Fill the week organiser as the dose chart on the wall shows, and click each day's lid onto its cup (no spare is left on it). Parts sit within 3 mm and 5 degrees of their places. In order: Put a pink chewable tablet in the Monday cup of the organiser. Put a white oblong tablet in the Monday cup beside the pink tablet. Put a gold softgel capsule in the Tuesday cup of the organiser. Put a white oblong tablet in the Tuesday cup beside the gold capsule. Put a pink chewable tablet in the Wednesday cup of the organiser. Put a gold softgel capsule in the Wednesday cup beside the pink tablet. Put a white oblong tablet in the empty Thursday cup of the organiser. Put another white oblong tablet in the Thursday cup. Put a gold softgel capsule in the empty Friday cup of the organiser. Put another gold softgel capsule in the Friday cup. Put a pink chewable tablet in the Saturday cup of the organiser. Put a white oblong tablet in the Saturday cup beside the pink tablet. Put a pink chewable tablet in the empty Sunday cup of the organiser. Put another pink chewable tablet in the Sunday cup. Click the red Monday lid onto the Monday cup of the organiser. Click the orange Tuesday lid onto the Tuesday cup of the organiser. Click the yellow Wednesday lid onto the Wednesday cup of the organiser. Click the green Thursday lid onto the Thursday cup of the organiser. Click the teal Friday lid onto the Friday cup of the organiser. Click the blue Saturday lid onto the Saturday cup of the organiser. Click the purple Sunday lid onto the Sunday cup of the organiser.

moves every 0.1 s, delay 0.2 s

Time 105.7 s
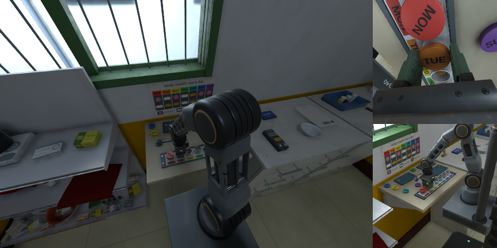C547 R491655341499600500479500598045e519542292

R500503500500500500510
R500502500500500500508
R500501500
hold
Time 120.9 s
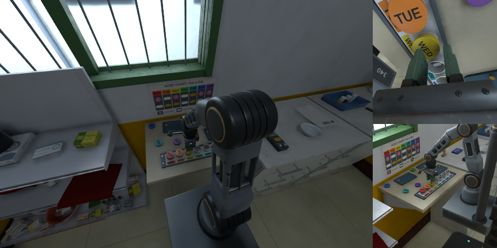C547 R505649350499600500495499600028e524541291

R507501557500533500500
R507501556500533500500
R507501557501533499500
R507501558501533499500
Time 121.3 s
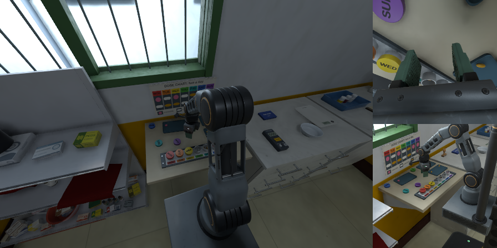C547 R508648374499600500543500590055e523547306

R506501557501533500500
R506501555501533500500
R506502552501532500500
R505506540500526500500
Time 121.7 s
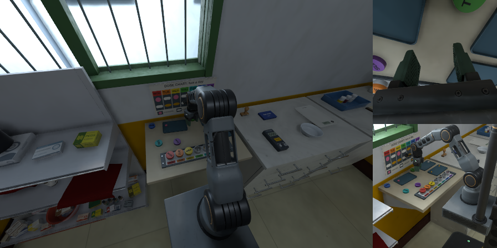C547 R511648399500600500581500558055e522558323

R503509526500519500500
R501506512501511500500
hold
hold
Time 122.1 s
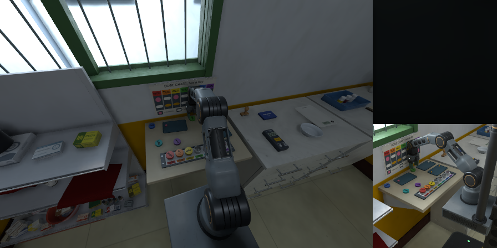C547 R513651414500600500597500526055e523572335

hold
R500509501
R500518501
R500520500
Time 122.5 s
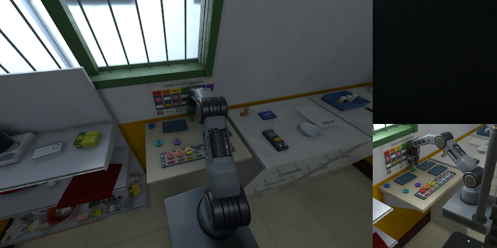C547 R513651414500600501597500525055e523573335

R500517499500499500460
R500512499500499500460
R500507500500500500460
R500503500
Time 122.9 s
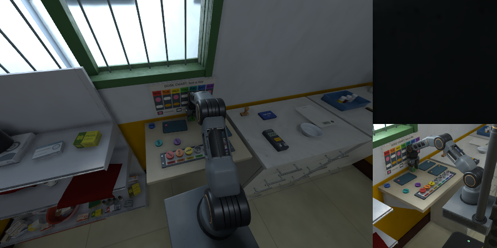C547 R513659414500600501597500526055e522576337

R500501500500500500460
R500500500500500500490
R500500500500500500490
R500500500500500500490
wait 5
R500488500
R500476498500499500500
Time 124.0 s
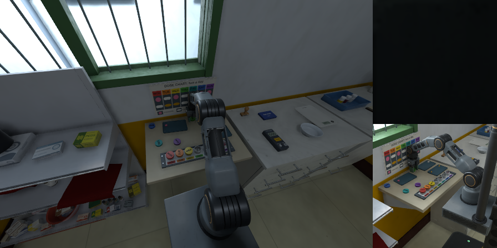C547 R513660414500600501597500526045e522577338

R502472486500492500500
R503476470500482500500
R505485454500473500500
R507494443499467500500
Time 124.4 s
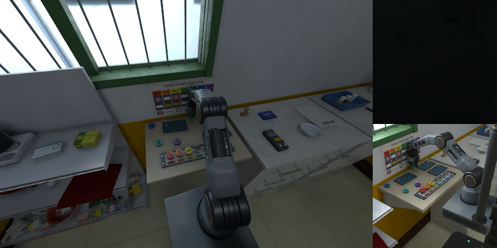C547 R513653412500600501595500530045e523571334

R508499438499464500500
R507500437500463500500
R507500437500463500500
R507500437499462500500
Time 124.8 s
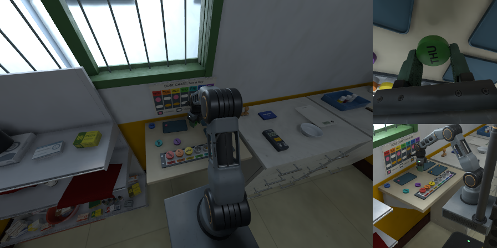C547 R515649389500600501571499570045e525554318

R507500439499463500500
R507502441499464500500
R505508456499470500500
R503512475499478500500
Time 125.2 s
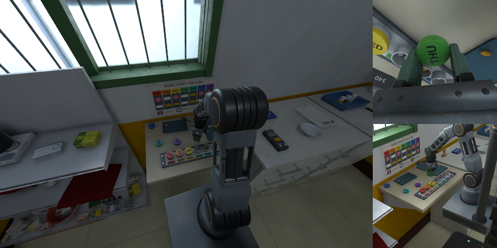C547 R518649362499600501522499597045e527543299

R501509490499488500500
R501503496500496500500
hold
hold
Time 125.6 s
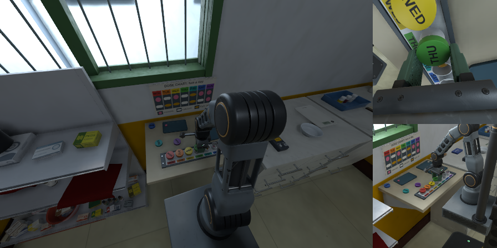C547 R520653348499600500488500599045e528541292

R500501501
R499503501
R499504500
R500504500
